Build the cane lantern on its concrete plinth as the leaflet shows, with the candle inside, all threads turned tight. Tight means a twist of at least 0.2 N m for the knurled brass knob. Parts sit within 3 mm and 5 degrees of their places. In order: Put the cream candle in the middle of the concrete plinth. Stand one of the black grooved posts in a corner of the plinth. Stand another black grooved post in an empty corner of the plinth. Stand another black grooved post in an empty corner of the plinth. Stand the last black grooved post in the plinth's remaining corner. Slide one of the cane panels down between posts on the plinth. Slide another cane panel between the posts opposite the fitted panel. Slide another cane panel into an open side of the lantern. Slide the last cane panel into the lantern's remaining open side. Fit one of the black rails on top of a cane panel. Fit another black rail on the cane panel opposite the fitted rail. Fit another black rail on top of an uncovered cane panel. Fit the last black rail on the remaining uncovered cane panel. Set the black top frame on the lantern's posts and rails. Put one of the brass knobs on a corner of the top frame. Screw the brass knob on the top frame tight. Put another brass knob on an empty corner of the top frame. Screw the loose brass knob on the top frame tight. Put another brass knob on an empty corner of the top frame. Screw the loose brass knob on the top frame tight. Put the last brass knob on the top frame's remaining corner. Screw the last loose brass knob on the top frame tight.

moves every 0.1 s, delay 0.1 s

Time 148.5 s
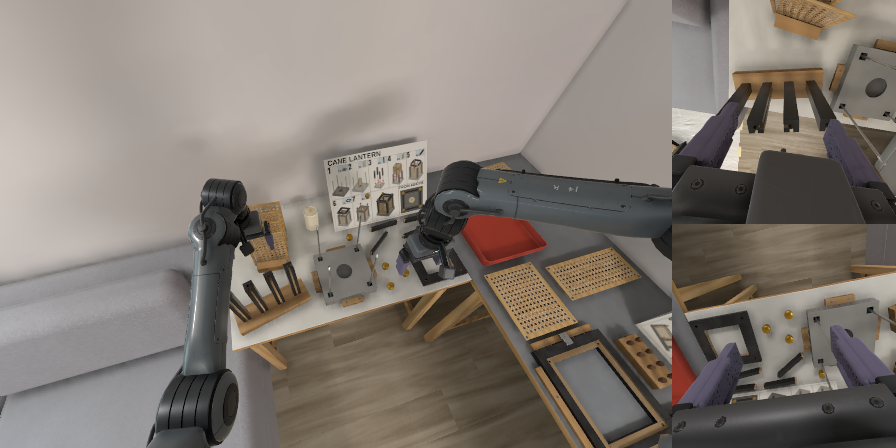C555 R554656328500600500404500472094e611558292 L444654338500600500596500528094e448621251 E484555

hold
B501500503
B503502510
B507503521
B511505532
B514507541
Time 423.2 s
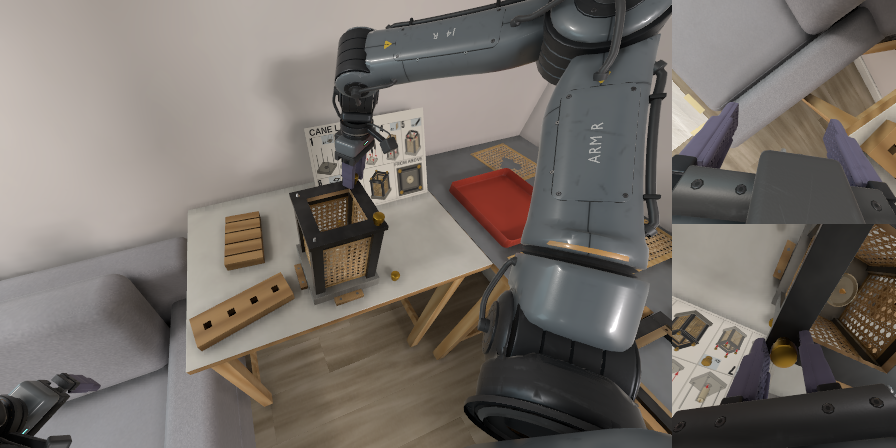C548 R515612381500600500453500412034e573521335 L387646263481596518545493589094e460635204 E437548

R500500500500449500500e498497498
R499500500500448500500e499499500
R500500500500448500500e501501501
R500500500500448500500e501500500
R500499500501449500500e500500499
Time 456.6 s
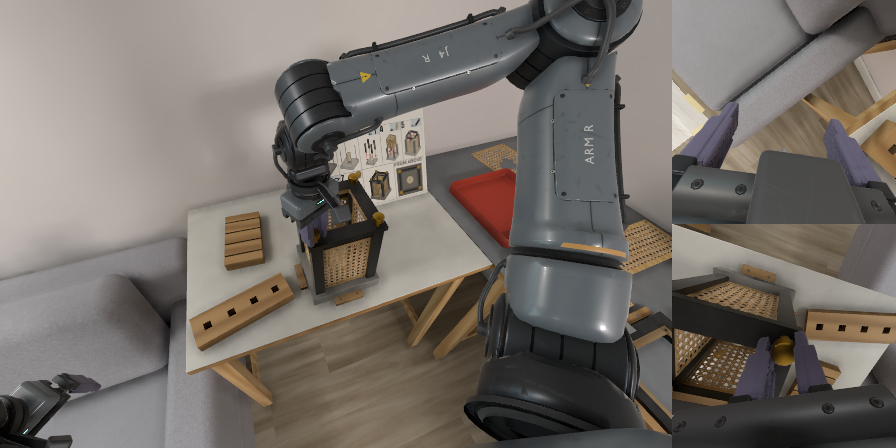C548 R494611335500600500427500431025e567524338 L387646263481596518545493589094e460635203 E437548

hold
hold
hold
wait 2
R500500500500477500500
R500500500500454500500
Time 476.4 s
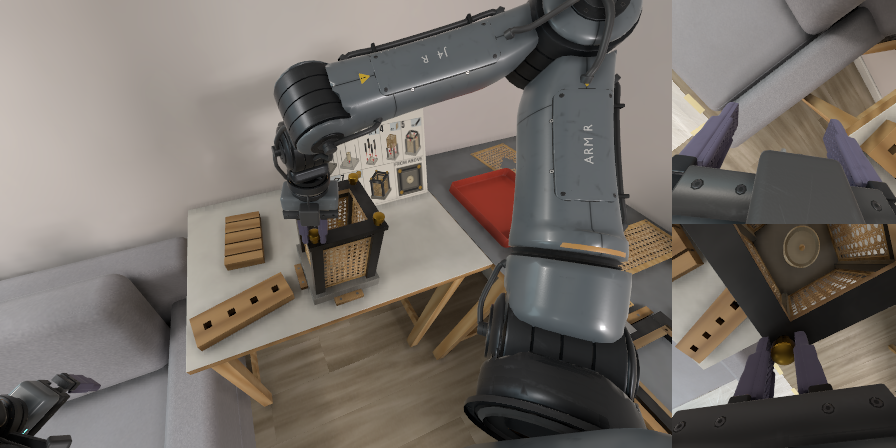C548 R494611335500600500600500492025e566524338 L387646263481596518545493589094e460635204 E437548

R501500500500554500500e500495496
R501500500500554500500
R501500500500554500500
R501500500500554500500e500499500
R501500500500554500500e500495497
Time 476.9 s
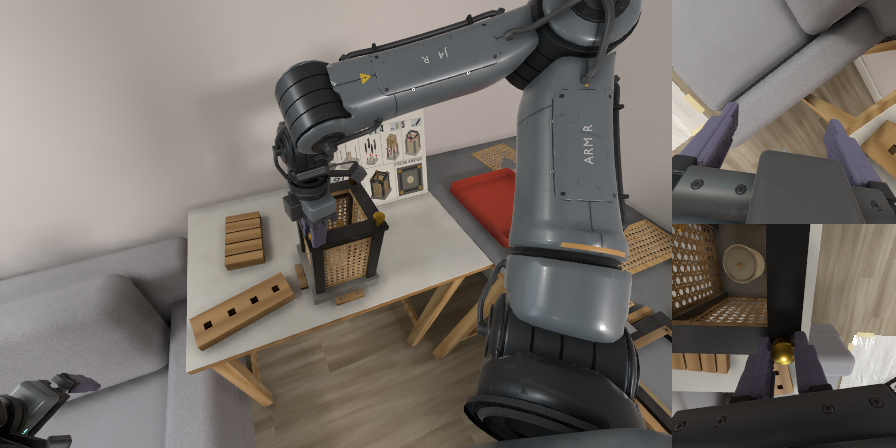C548 R494611335500600500545500411025e567524339 L387646263481596518545493589094e460635204 E437548

R501500500500554500500
R501500500500553500500
R501500500500554500500
R501500500500550500510
R501500500500532500509
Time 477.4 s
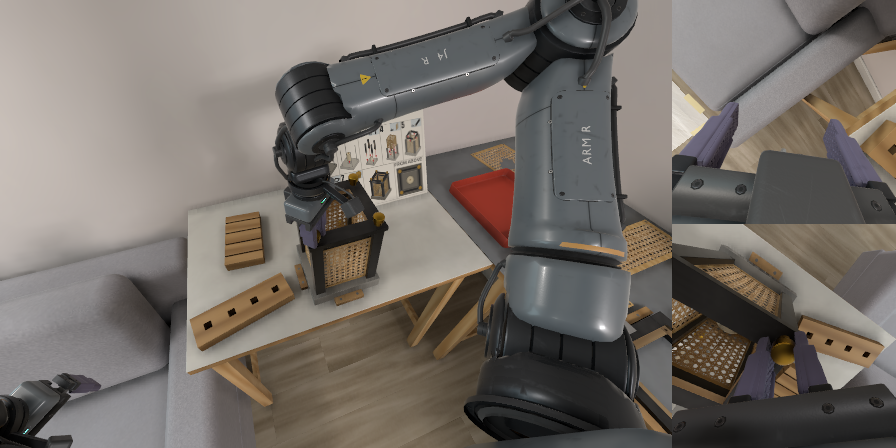C548 R494611335500600500456500410025e567525339 L387646263481596518545493589094e460635203 E437548

R501500500500513500500
hold
hold
hold
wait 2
R500500500500477500500
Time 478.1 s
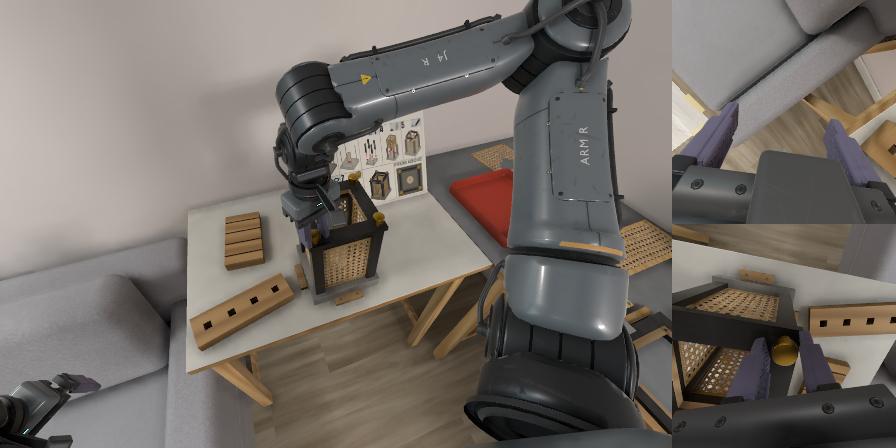C548 R494611335500600500424500435034e567526340 L387646263481596518545493589094e460635203 E437548

R500500500500454500500
R500500500500447500500
R500500500500447500500
R500500500500446500500
R500500500501446500500
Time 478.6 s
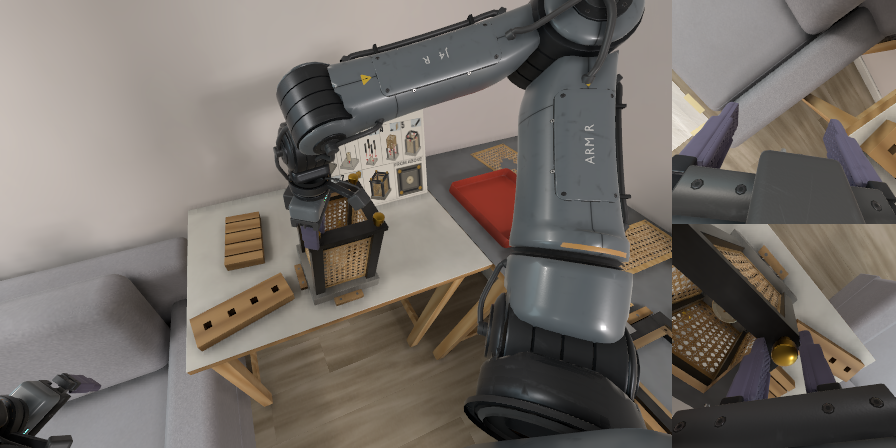C548 R494611335500600500489500401034e567523338 L387646263481596518545493589094e460635203 E437548

R500500500501446500500
R500500500500446500500
R500500500500446500500
R500499500500447500500
R500500500500447500500e498496496
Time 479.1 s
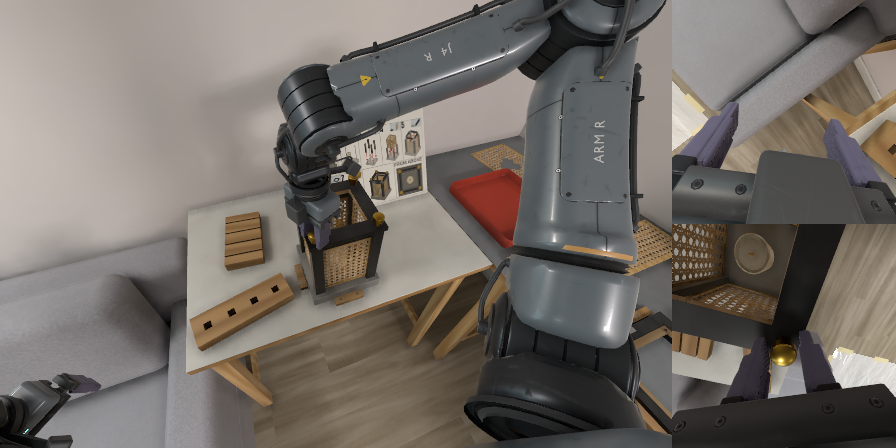C548 R494611335500600500579500439034e567519334 L387646263481596518545493589094e460635203 E437548

R499500500500446500500e499504503
R500500500500446500500
R500500500500446500500e499498498
R500500500501446500500e499498498
R500500500500447500500e500504503
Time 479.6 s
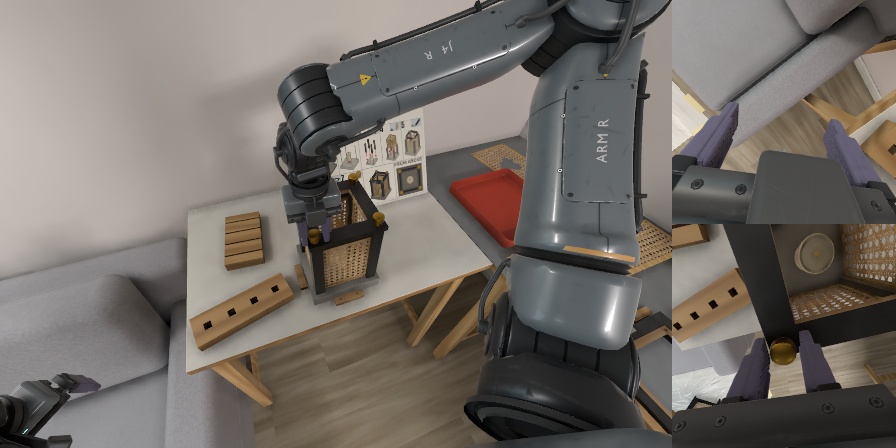C548 R494611334500600500593500536034e566518334 L387646263481596518545493589094e460635203 E437548

R500500500500446500500
R500500501500446500500
R500500500500447500500e500500500
R500500500500447500500e501505505
R500500500500446500500
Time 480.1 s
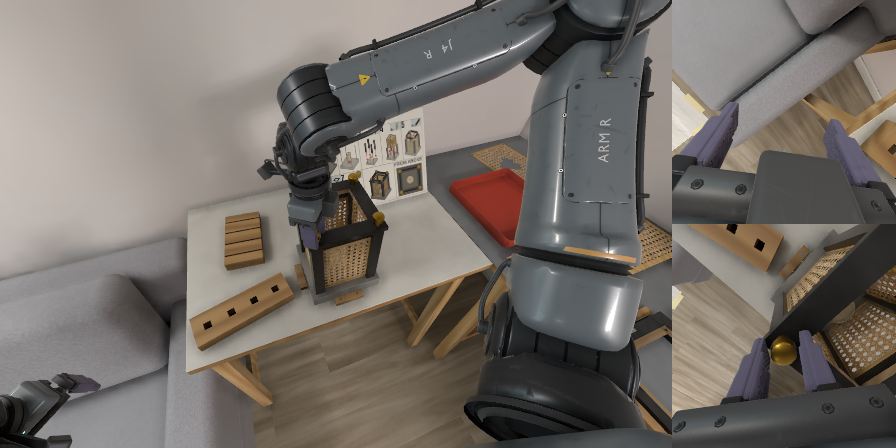C548 R494611335500600500518500598034e566518334 L387646263481596518545493589094e460635204 E437548

R500500500500446500500e499497498
R500500500500446500500e500503503
R500500500500446500500
R500500500500447500500
R500500500500450500500e499495495
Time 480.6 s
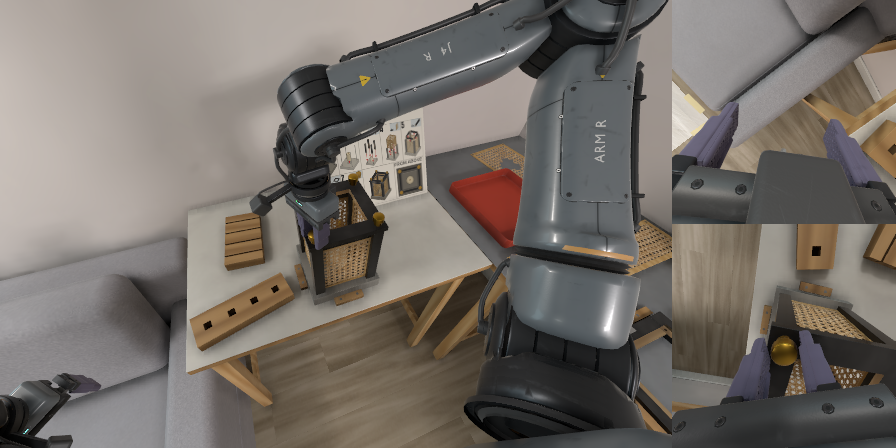C548 R494612335500600500425500566034e566519334 L387646263481596518545493589094e460635203 E437548

R500500500500469500500
R500499500500490500500
hold
R500500500500500500467
hold
hold
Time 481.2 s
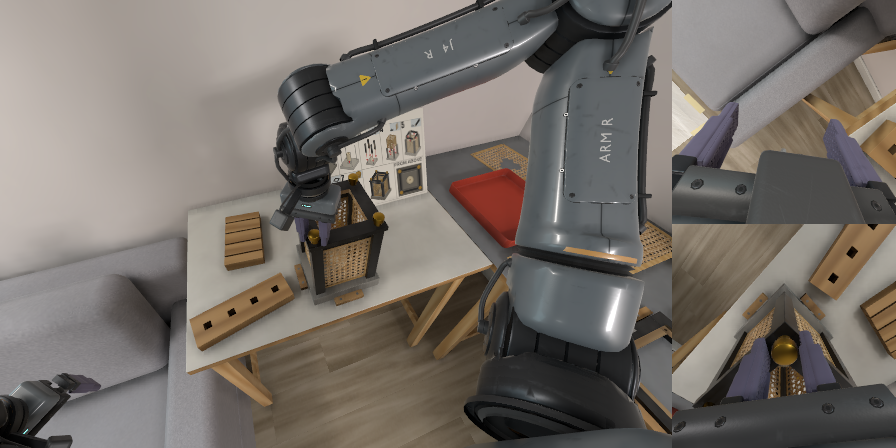C548 R494611335500600500403500524034e566517333 L387646263481596518545493589094e460635203 E437548

hold
hold
hold
R501500500500504500500
R501500500500522500500
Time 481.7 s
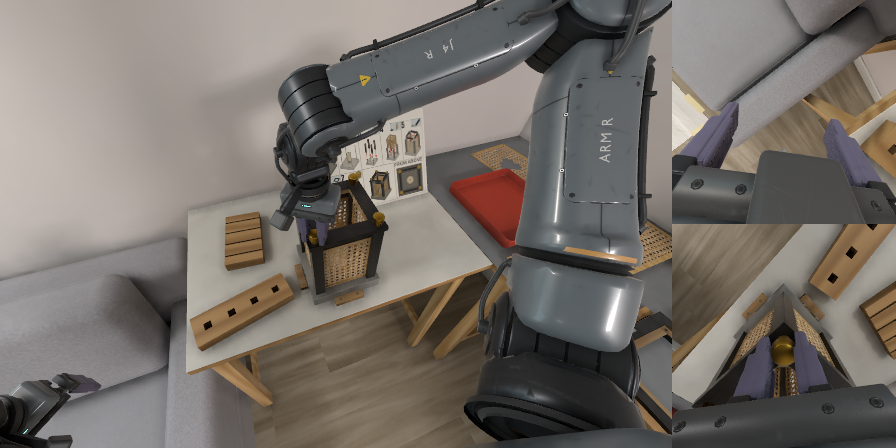C548 R494611335500600500403500524025e566517333 L387646263481596518545493589094e460635203 E437548

R501500500500542500500
R501500500500551500500
R501500500500553500500
R501500500500553500500
R501500500500553500500e501509508
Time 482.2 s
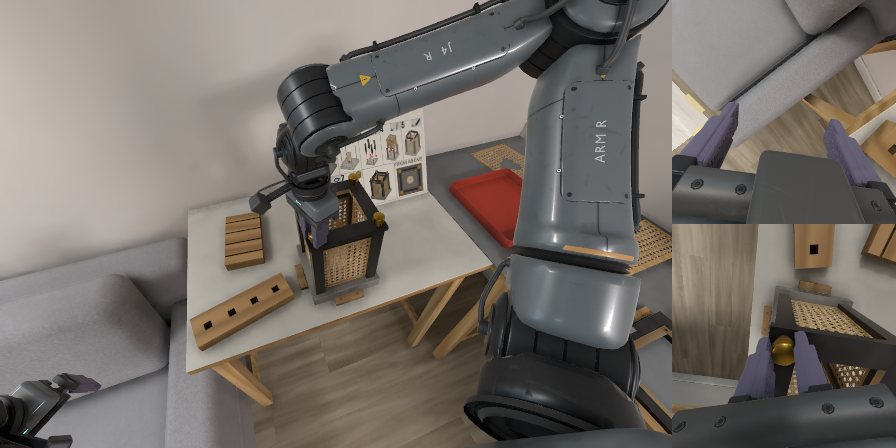C548 R494611335500600500435500576025e566520335 L387646263481596518545493589094e460635203 E437548

R501500500500553500500
R501500500500553500500
R501500500500553500500
R501500500500553500500
R501500500500552500500
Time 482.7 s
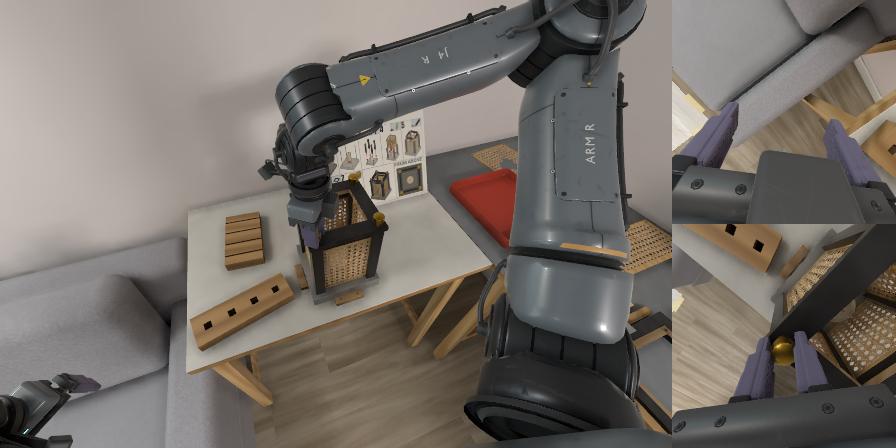C548 R494611335500600500539500592025e566523338 L387646263480596518545493589094e460635203 E437548

R501500500500552500500e501499499
R501500500500553500500
R501500500500553500500
R501500500500552500500
R501500500500552500500e501496497
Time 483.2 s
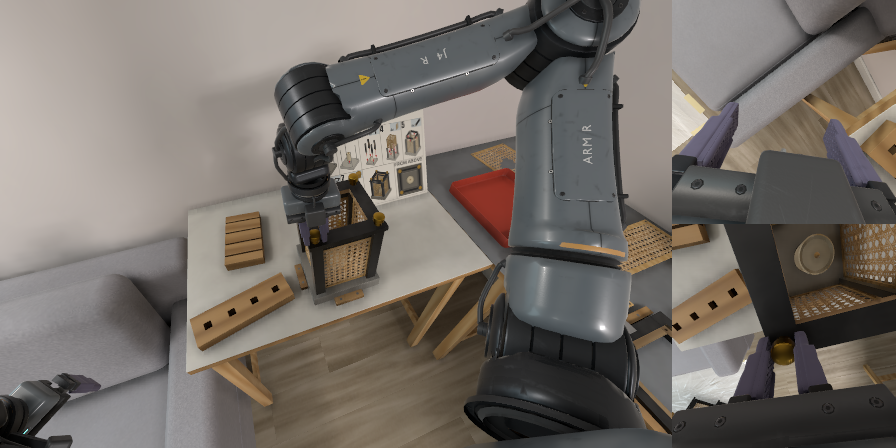C548 R494611335500600500596500526025e566524339 L387646263481596518545493589094e460635203 E437548

R501500500500553501500
R501500500500553500500
R501500500500553500500
R501500500500553500500e500497497
R500500500500554500500
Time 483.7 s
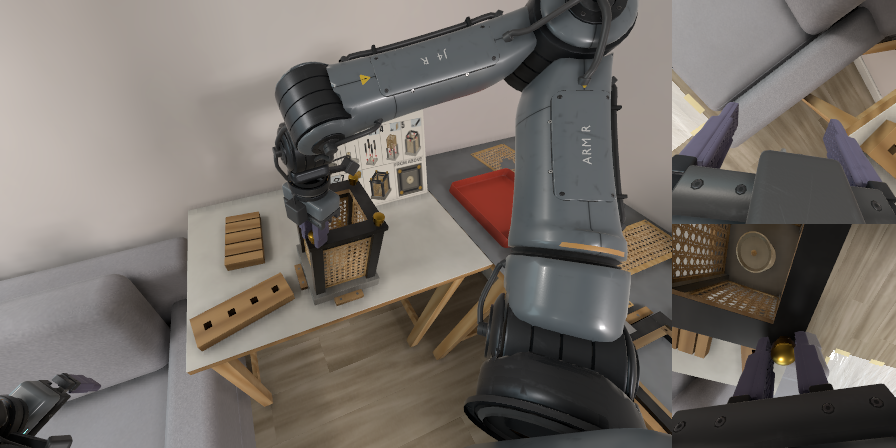C548 R494611335500600500568500427025e567525339 L387646263481596518545493589094e460635203 E437548

R500500500500554500500
R499500500500554500500
R500500500500554500500e500498499
R500500500500554500500e501495497
R501500500500551500500
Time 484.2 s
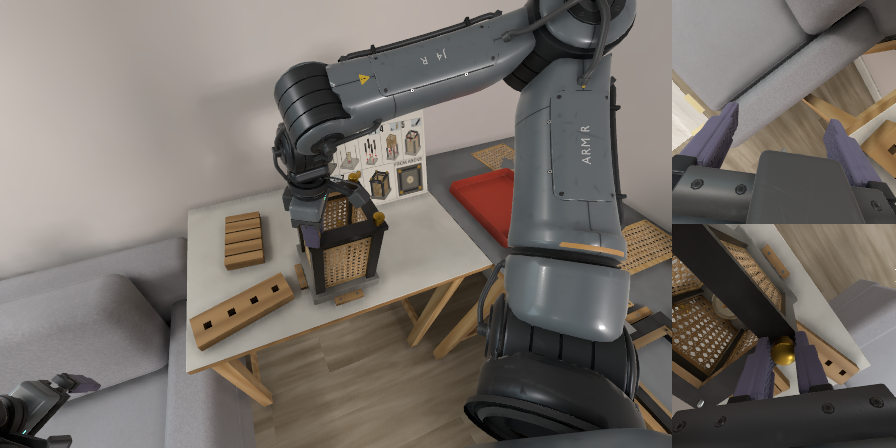C548 R494611335500600500475500403025e566524338 L387646263481596518545493589094e460635204 E437549

R500500500500537500500
R500500501500522501500
R500500501500510501500
hold
hold
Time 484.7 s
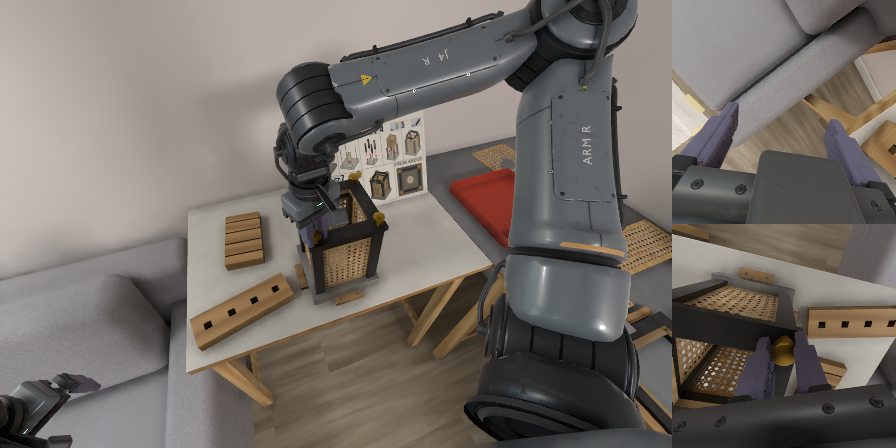C548 R494611335500600500427500432025e567525339 L387646263481596518545493589094e460635204 E437548

R500500500500501499516
hold
R500500500500501500500
hold
hold
